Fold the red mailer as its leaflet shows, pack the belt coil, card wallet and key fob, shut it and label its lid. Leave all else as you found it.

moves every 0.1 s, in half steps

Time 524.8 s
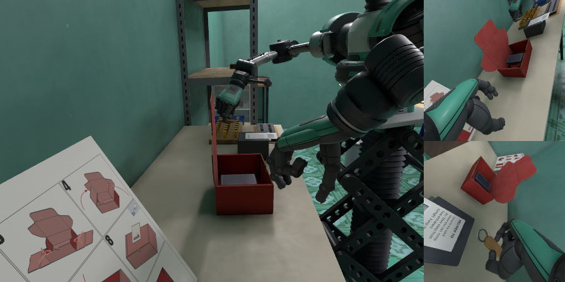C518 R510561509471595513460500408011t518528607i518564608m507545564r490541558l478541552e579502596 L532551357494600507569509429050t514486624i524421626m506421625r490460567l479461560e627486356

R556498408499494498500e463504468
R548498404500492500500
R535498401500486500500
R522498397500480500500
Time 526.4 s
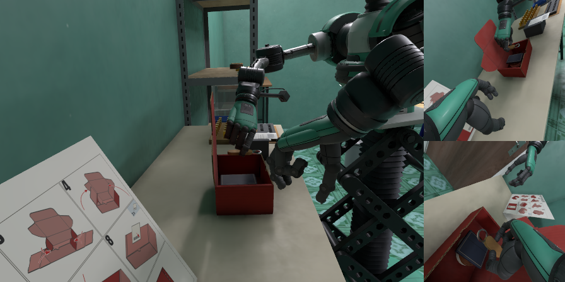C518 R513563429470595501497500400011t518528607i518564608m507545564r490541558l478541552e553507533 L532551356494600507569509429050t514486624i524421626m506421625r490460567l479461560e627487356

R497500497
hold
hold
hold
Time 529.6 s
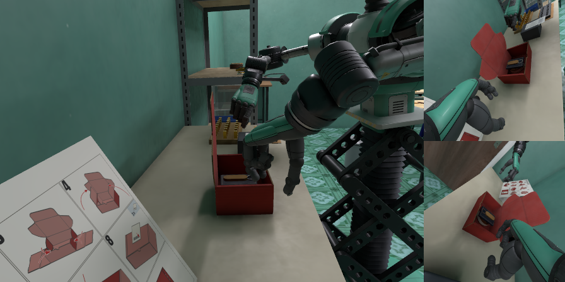C518 R521556476477597500474494404026t516518607i516575607m507544574r490540566l478539560e563508577 L522551366495600507562509422050t514486624i524421626m506421625r490460567l479461560e617492356

R510486585493532485500
R512488584491532486500
R510488585491530486500
R510486585491530486500
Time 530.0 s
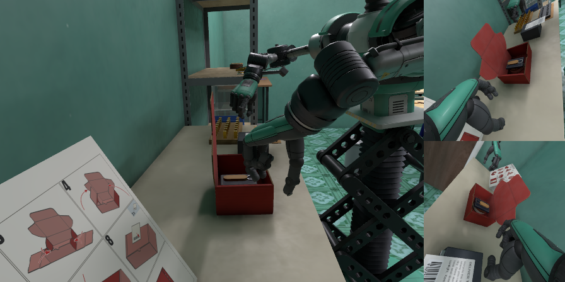C518 R524554495486599498452491413026t516518607i516575607m507544574r490540566l478539560e575507592 L522551366495600507562509422050t514486624i524421626m506421625r490460567l479461560e617492356

R510486585491532486500
R511488579493530488500
R507488569494526489500
R505492540496516493500
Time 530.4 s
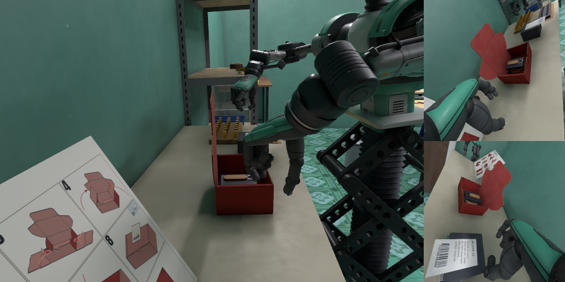C518 R526551510494600494434491425026t516518607i516575607m507544574r490540566l478539560e589504603 L522551366495600507562509422050t514486624i524421626m506421625r490460567l479461560e617492356

R501498514
R500500500
hold
hold
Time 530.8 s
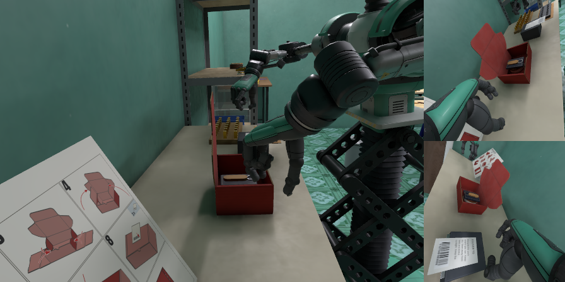C518 R527551511494600494433492426026t516518607i516575607m507544574r490540566l478539560e590503604 L522552366495600507562509422050t514486624i524421626m506421625r490460567l479461560e617492356

hold
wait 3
B500503500
B500513500
L502500499 B501526500
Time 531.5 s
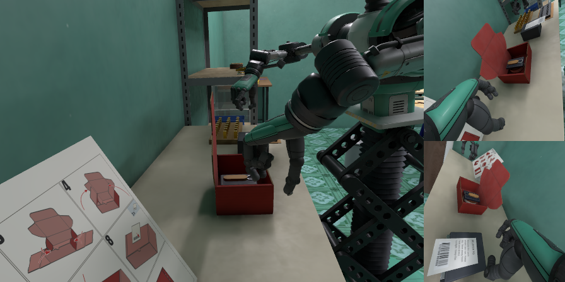C518 R527551510494600493433491426026t516518607i516575607m507544574r490540566l478539560e590503602 L522551365495600507562509422050t514486624i524421626m506421625r490460567l479461560e617492354

B501536499
B501539499
B501533500
B501521500
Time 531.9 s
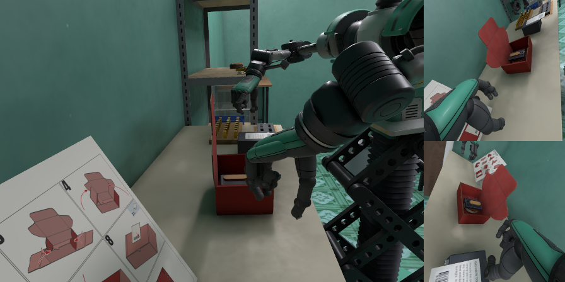C518 R526551494494600494433492426026t516518607i516575607m507544574r490540566l478539560e589503586 L521552349495600508562509422050t514486624i524421626m506421625r490460567l479461560e616492338

hold
hold
hold
hold
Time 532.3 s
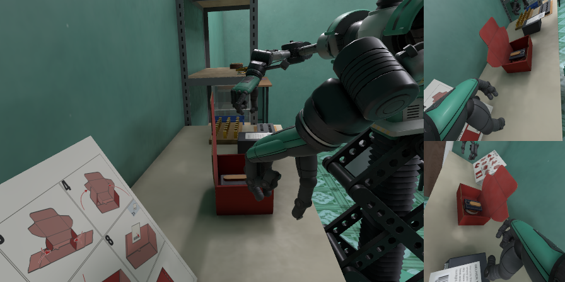C518 R525551493494600494433491426026t516518607i516575607m507544574r490540566l478539560e589503585 L520551348495600507561509422050t514486624i524421626m506421625r490460567l479461560e616492337

hold
hold
hold
hold
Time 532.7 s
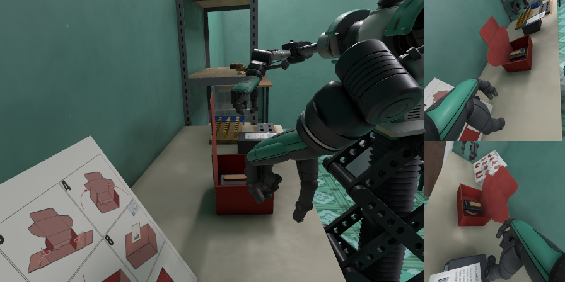C518 R525551491494600494433492426026t516518607i516575607m507544574r490540566l478539560e589503584 L520552347495600508561509422050t514486624i524421626m506421625r490460567l479461560e616492336

hold
hold
Li500499500
Lt500505501i499493501m500497501r500500502
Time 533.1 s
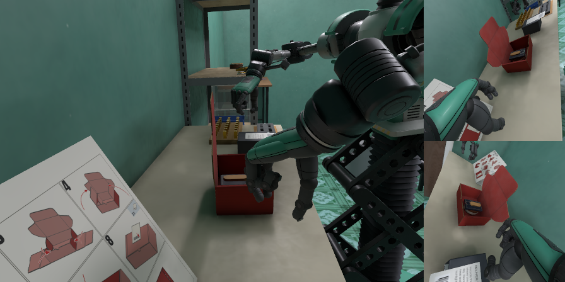C518 R525551492494600494433492426026t516518607i516575607m507544574r490540566l478539560e589503585 L520551347495600507561509422050t514486624i524421626m506421625r490460567l479461560e616492337

Lt500514501i498484501m500489501r500501517l501503510
Lt501521500i497481500m499480501r498480546l500495533
Lt501520497i498484498m498478499r496449552l496466547
Li499489497m498484498r498435533l491437531
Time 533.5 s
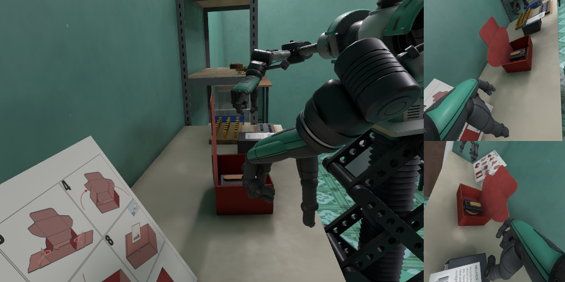C518 R525551492494600494433492426026t516518607i516575607m507544574r490540566l478539560e589503585 L520551347495600507561509422090t515506625i521400626m505401627r488442613l478455595e616492337

Lr500460510l492445509
Lt500503500m500497500r501482498l498470495
Lr500491498l501491496
Ll501495497
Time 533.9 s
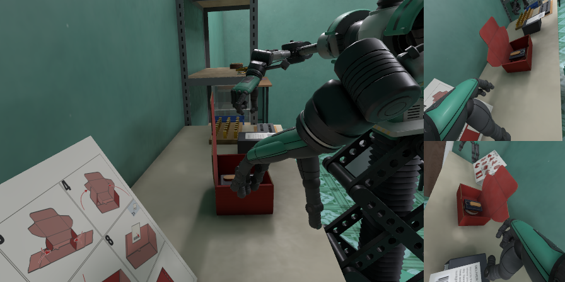C518 R525551492494600494433492426026t516518607i516575607m507544574r490540566l478539560e589503585 L520551347495600507561509422096t515513623i521394624m504393625r488397622l472399604e616492337

Ll500496498
Lr500499500
Rt501498504i499503506m499500504r500500501
Rt502491513i500513515m499501521r500498512l501499504
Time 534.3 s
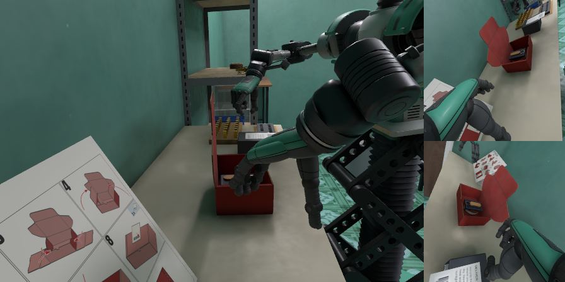C518 R525551492494600494433492426029t517517609i516578612m506543577r490540567l479538560e589503585 L520551347495600507561509422096t515512623i521394624m504393626r487393622l472395602e616492337

Rt500481516i502523516m498529544r498508537l501501526
Rt500474511i504525509m498555544r496546553l497524546
Rt500480504i505515502m499552526r496564540l492559538
Rt499490500m500533507r499555515l492562515
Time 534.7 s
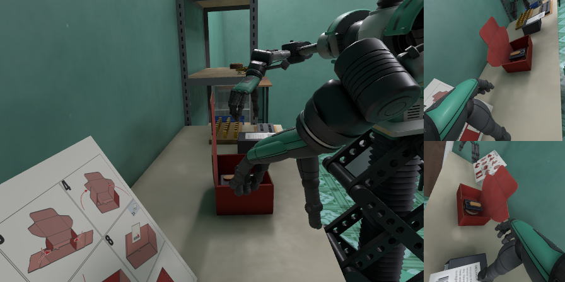C518 R525551492494600494433492426095t517490624i520606624m504595626r486590623l473578610e589503585 L520551347495600507561509422096t515512623i521394624m504393626r487393622l472395602e616492337

Rt498496499i502501500m500516500r501524500l496537498
Rr501510498l500513495
Rl501506497
hold
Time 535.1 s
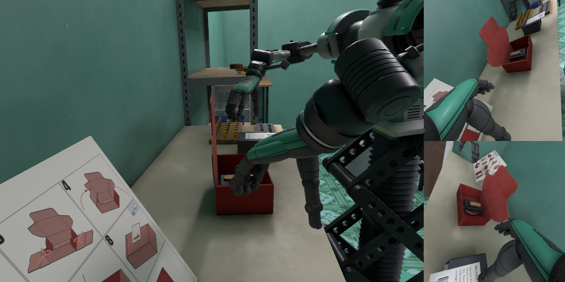C518 R525551492494600494433492426096t515488623i521606624m504606625r487607621l472604603e589503585 L520551347495600507561509422096t515512623i521394624m504393626r487393622l472395602e616492337

Rr500501500
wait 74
R486496501489506493500t500509502i500497501m500496500r500496500l500497502 L492482528506492498500t500491502i500509502m500504500r500504500l500503502
R470494501480514488500t500515502i500491501m500491500r500490500l500493504 L484464557509482495500t500486502i500514502m500510500r500510500l500507504
R463494502476516483500t500516501i500489501m500488500r500488500l500491505 L478452575513476494500t500485501i500515501m500511500r500512500l500509504
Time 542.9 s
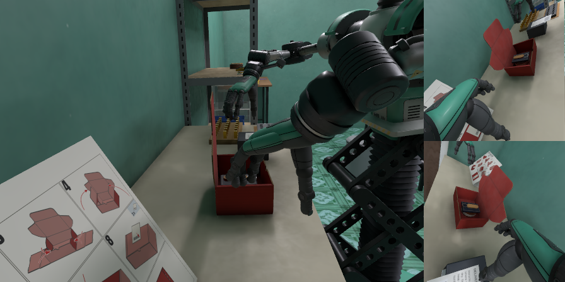C518 R523550492498599487429489430091t515496624i521601625m504602625r487602621l472600604e589504584 L519548353496599511566511426089t516505625i521403626m504398626r487398622l472399604e616491337

R463494502473516483500t500511500i500488500m500488500r500488500l500491504 L476448581515476493500t499489500i500511500m500511500r500512500l500509504
R462494500473518483500t500510500i500489500m500488500r500488500l500489503 L475446583515474493500t499490500i500510500m500511500r500512500l500508503
R462494500473518483500t500506500i500489500m500488500r500488500l500490501 L475448583515474493500t500489500i500511500m500512500r500512500l500509502
R463494502473518483500t500502500i500496500m500494500r500495500l500497500 L476448584516474494500t500488500i500511500m500512500r500512500l501512501
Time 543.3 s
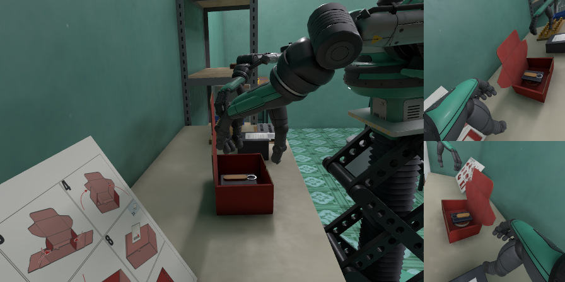C518 R515549491508594467420487442061t515510625i521586626m504586625r487586621l473586610e588506583 L514536371499598521580514441060t515490625i521418626m504413626r487414622l472411609e615491337

R463494502473518483500t500513499i500496500m500499500r500496500l500499499 L476448584516474494500t500490500i500510500m500512500r500512500l500514500
R463496502473518483500t500501500i500498500m500498500 L478448583515474493500t500492500i500506500m500511500r500505500l500506500
R463496502473518483500t500506500i500495500m500496500r500497500l500498500 L476448584515474493500t500497499i500504499m500502499r500506500l500505500
R464496501473518483500t501520496i499486498m500490498 L476446584516474494500t501482496i499511498m500505499
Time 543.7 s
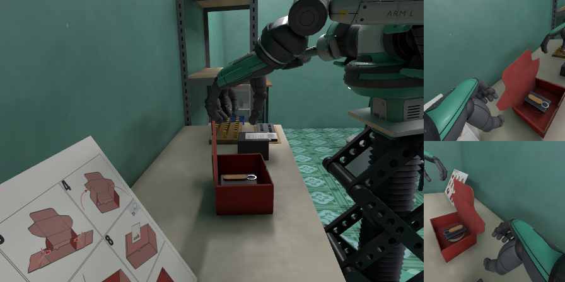C518 R507548491514584447411487456052t515515625i521582626m504582625r487582621l473584609e586509582 L509525390498595531590515459038t515479625i521428625m504426625r487424622l472422609e610493337

R463496499473518483500t500501500i500499500m500499500 L476448584516474494500t500499500i500502500m500501500r500503500
R463496499473518483500t500492500i500503500m500501500 L476452584516474494500t501490498i500505499m500506499
R464496501473518483500 L476458587515476496500t500508502i500494501m500501501
R463496502475518482500 L477472589510482500500t500506501e441514517
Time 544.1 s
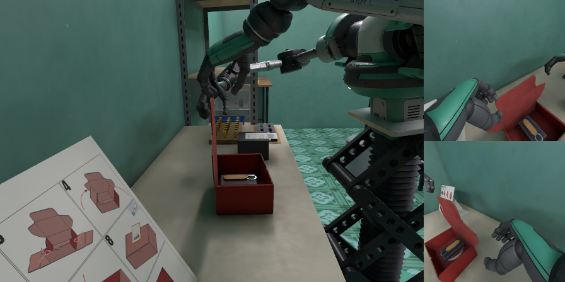C518 R499546490515569430405491471050t515515624i521580625m504580625r487581621l473583609e584513579 L504515409496591541596515478025t516471623i521433625m504429625r487427622l472425609e599497339

R463496499475518482500 L478488590507490505500i500495501m500498501e438512522
R465498495472516484500e489516486 L478500590504496507500e439516524
R467502488470514486500 L477510589502498509500
R467508475469510487500 L480510583502498509500
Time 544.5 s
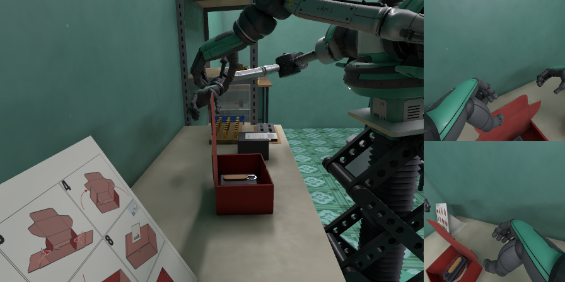C518 R491545489514551415401498483052t515513624i521580625m504580625r487581621l473583609e582517576 L499514428490589544597520483036t515478624i521428626m504427626r487427622l472425609e586500345

R470516460468506490500 L484512572502500509500
R472518450467504494500 L490506542
R476516452471502496500 L497502513500500503500
R487510469482500497500
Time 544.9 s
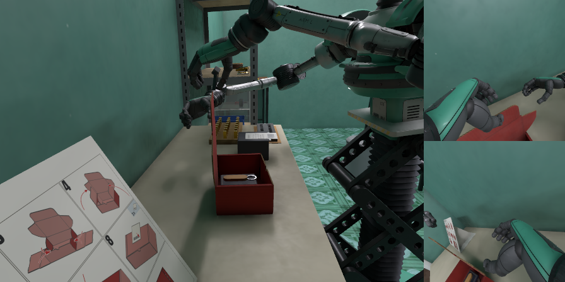C518 R485548479514529405401501485052t515513624i521580625m504580625r487581621l473583609e578529566 L497515438486589544596523483036t515478624i521428626m504427626r487427622l472425609e579503349

hold
R501500502498502501500
R501498502 L501500502
R500500500500500500500
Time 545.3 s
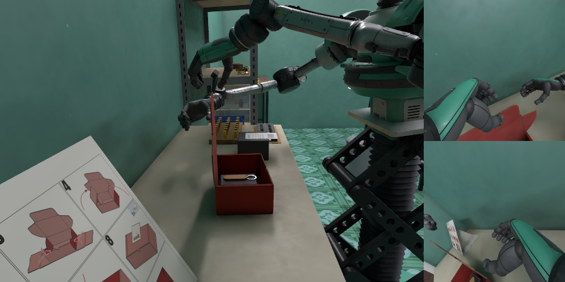C518 R484549478514526404401500486052t515513624i521580625m504580625r487581621l473583609e577531564 L497515438486589544596524483036t515478624i521428626m504427626r487427622l472425609e580503349

hold
hold
R502498499
hold
hold
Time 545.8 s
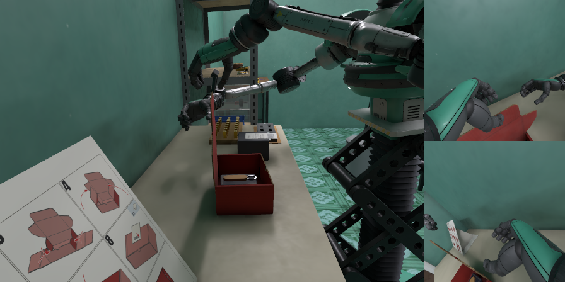C518 R484549478514526404401500486052t515513624i521580625m504580625r487581621l473583609e577531564 L497515438486589544596524483036t515478624i521428626m504427626r487427622l472425609e580503349

L500500497
hold
hold
hold
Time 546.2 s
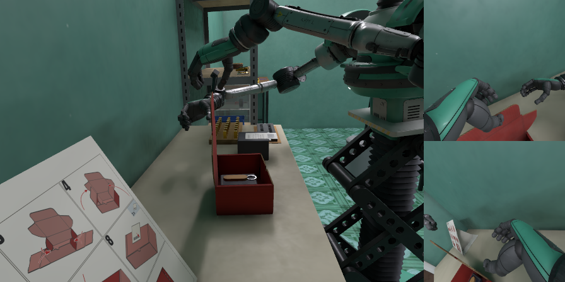C518 R484549478514526404401500486052t515513624i521580625m504580625r487581621l473583609e577531564 L497515438486589544596524483036t515478624i521428626m504427626r487427622l472425609e580503349

L501520502t500494500i500506500m500506500r500505500l500505500
L501542502
L504550502i500506500m500506500r500505500l500505500
L503550500500500497500t500495500i500506500m500506500r500505500l500505500
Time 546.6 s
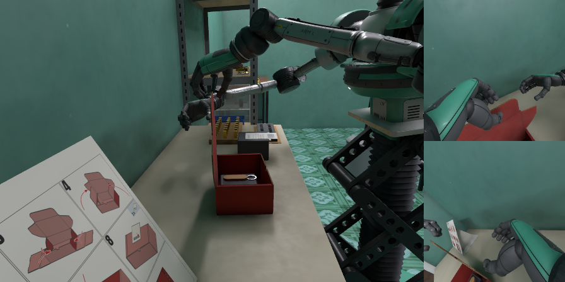C518 R484549478514526404401500486052t515513624i521580625m504580625r487581621l473583609e577531564 L497523438486589544596524483025t515473624i521434626m504433626r487432622l472430609e581505348

L503550500t500496500i500506500m500506500r500505500l500505500
L504546502t500496500i500506500m500506500r500505500l500505500
L503530500t500496500i500506500m500506500r500505500l500505500
Lt500496500i500506500m500506500r500505500l500505500
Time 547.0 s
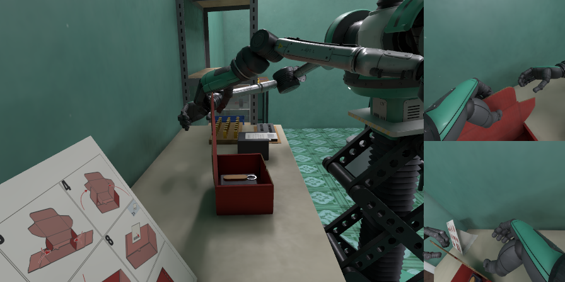C518 R484549478514526404401500486052t515513624i521580625m504580625r487581621l473583609e577531564 L498532438487589544596522483014t515469624i521440626m504440626r487437622l472435609e582508348

Lt500495500i500507500m500506500r500505500l500505500
R502500499 Lt500495500i500507499m500506499r500505500l500505500
R503500485 Lt499495500m500505499r500505500l500505500
R503500469 Lt500498499i500502499m500501499r500506500l500505500
